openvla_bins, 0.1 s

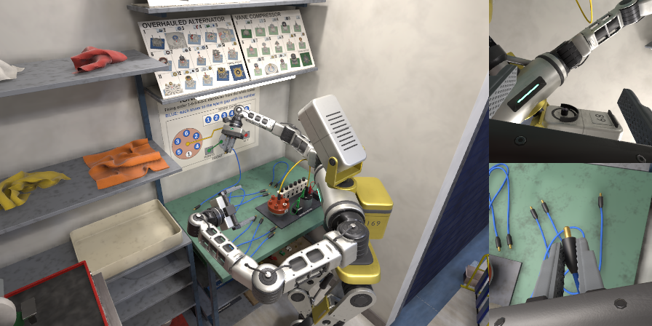R -87 -69 1578, -30 95 -8, -88 -24 41, 14. L -1 146 1110, 72 -25 65, -39 -92 9, 110. Base. Camera 1043, -1 -86 -52

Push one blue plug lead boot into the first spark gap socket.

128 128 128 128 128 128 0 128 128 128 128 128 128 255 128 128 128
